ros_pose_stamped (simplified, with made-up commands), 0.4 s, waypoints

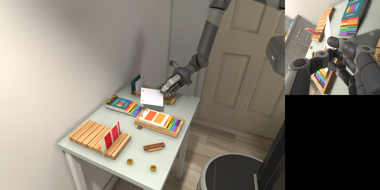R 580 61 108, 52 76 -39, 29 -59 -76, 0, tips 0 -7 174, 30 -2 173, 0 11 179, -30 -2 173. Base. Camera 369 869 599, 32 -79 -53, -93 -37 -1
pose: {position: {x: 0.5801, y: 0.0609, z: 0.1077}, orientation: {x: -0.834, y: 0.000, z: -0.314, w: 0.454}}
gripper: {position: 0.0000}
thumb: {thumb_x: 0.0000, thumb_y: -0.0068, thumb_z: 0.1738}
index: {index_x: 0.0303, index_y: -0.0022, index_z: 0.1734}
middle: {middle_x: 0.0000, middle_y: 0.0110, middle_z: 0.1787}
ring: {ring_x: -0.0303, ring_y: -0.0023, ring_z: 0.1734}
base: {forward: 0.0000, left: 0.0000, turn_left: 0.000}

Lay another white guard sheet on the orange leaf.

pose: {position: {x: 0.5360, y: 0.1160, z: 0.0974}, orientation: {x: -0.788, y: 0.220, z: -0.249, w: 0.519}}
thumb: {thumb_x: 0.0000, thumb_y: 0.0069, thumb_z: 0.1666}
index: {index_x: 0.0303, index_y: -0.0024, index_z: 0.1734}
middle: {middle_x: 0.0000, middle_y: -0.0079, middle_z: 0.1707}
ring: {ring_x: -0.0303, ring_y: -0.0025, ring_z: 0.1734}
